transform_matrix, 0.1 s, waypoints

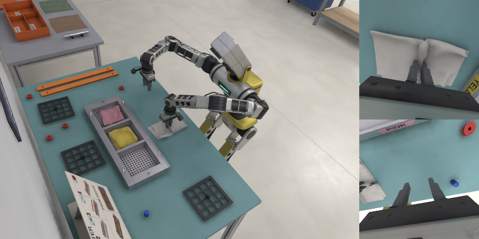R 437 -335 122, 0 0 -100, 1 -100 0, 48. L 431 -69 14, 1 0 -100, 100 1 1, 10. Base. Camera 1074 847 1267, -42 -54 -73, -84 53 9
right matrix: 1.000 0.012 0.001 0.437 0.012 -1.000 0.001 -0.335 0.001 -0.001 -1.000 0.122; gripper: 0.048
left matrix: -0.011 1.000 0.007 0.431 1.000 0.011 0.001 -0.069 0.000 0.007 -1.000 0.014; gripper: 0.010
base: 0.000 0.000 0.000

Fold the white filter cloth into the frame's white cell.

right matrix: 1.000 0.012 0.000 0.438 0.012 -1.000 0.001 -0.334 0.000 -0.001 -1.000 0.122
left matrix: -0.004 1.000 -0.003 0.431 1.000 0.004 -0.003 -0.067 -0.003 -0.003 -1.000 0.041; gripper: 0.006
